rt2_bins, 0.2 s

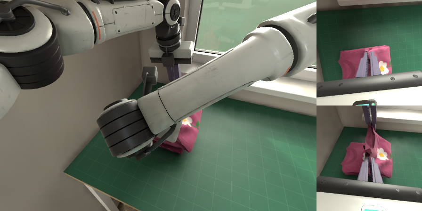R 466 -12 939, 73 -21 -66, -35 -93 -10, 7. L 622 -68 944, 18 -21 -96, -35 -93 13, 7. Base. Head 0 42. Camera 154 0 1260, 74 0 -67, 0 -100 0

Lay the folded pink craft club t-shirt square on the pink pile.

0 129 130 124 128 128 128 244 129 131 125 129 127 128 244 128 128 128 128 128
